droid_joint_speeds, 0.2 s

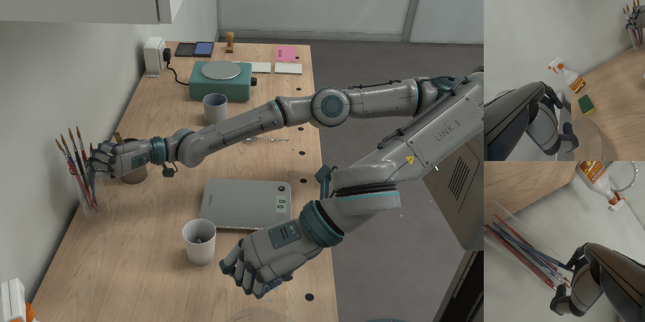R joints 94 1 39 22 -49 23 -94, 907 -119 179, 91 -39 10, 39 92 5, 16, tips 17 23 104, 17 72 106, 6 36 86, -8 31 77, -18 32 66. L joints 169 -15 -24 106 57 -34 -32, 579 297 244, 16 3 -99, -98 -13 -17, 14, tips 18 -25 104, 17 -71 105, 6 -36 86, -8 -32 78, -18 -32 71. Torso joints 753. Camera 631 704 811, -6 -77 -63, -100 8 0

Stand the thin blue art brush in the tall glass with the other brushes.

[0.00, 0.00, 0.00, 0.01, 0.00, 0.00, -0.01, 0.83, 0.000, 0.000, 0.000, 0.000, 0.000, 0.000, 0.000, 0.000, 0.000, 0.000, 0.000, 0.000, -0.001, 0.003, 0.020, 0.00, 0.00, 0.00, 0.00, 0.00, 0.00, 0.00, 0.85, 0.000, 0.000, 0.000, 0.000, 0.000, 0.000, 0.000, 0.000, 0.000, 0.000, 0.000, 0.000, 0.000, 0.000, 0.000, 0.000]
